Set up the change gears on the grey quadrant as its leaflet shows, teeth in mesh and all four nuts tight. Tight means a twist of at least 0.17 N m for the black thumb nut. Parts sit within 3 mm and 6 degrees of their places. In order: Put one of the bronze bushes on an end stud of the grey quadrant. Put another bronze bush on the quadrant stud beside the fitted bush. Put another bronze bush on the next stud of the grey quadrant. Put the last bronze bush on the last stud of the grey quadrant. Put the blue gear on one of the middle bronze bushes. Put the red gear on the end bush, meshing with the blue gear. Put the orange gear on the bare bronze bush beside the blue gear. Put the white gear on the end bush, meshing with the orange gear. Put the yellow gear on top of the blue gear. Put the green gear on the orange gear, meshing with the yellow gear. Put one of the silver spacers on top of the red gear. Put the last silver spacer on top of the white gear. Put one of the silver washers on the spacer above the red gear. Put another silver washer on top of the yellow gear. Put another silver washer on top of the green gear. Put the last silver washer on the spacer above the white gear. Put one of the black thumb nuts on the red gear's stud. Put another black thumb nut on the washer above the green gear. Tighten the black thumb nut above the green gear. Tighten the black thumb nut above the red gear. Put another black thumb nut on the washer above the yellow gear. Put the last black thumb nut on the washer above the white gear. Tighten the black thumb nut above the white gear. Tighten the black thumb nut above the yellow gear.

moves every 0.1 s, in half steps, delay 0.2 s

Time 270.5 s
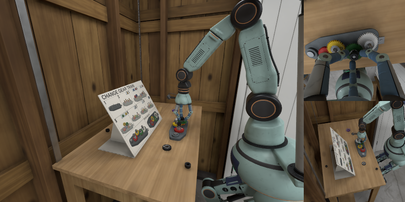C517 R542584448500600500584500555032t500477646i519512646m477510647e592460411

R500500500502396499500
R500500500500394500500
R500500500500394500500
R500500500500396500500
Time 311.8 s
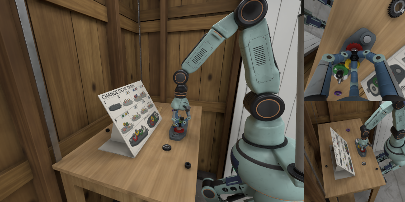C517 R533585427500600500413500550017t500483646i514509646m485508646e592460408

R500498500500612500500
R499500498500612500500
R499500498500610500500
R499498498500610500500
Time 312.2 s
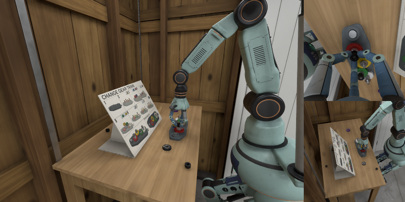C517 R533585427500600500479500598017t500483646i514509646m485508647e592460408

R499500498500612500500
R499500498501612502500
R500500500501612502500
R500500500500612500500
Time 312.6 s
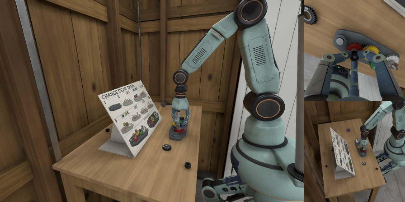C517 R533585427500600500558500581017t500484646i514509646m485508646e592460408

R499500498500612500500
R499500498500604500500
R500498500500564500500
R500498500500522500500
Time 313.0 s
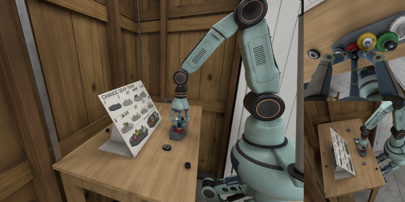C517 R533585427500600500599500512017t500484646i515509647m486508646e592460408

R500500500500504500500
hold
Rt500508496i490494495m510494494
Rt500503499i496498499m504498499
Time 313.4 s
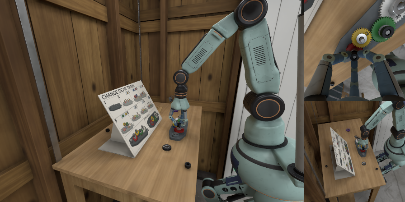C517 R533585427500600500600500493017t500483646i515508647m486508646e592460408

Rt500499500i501501500m499501500
Rt500497500i503502500m497502500
Rt500496500i504502500m496502500
hold
Ri502501500
Rt500499500
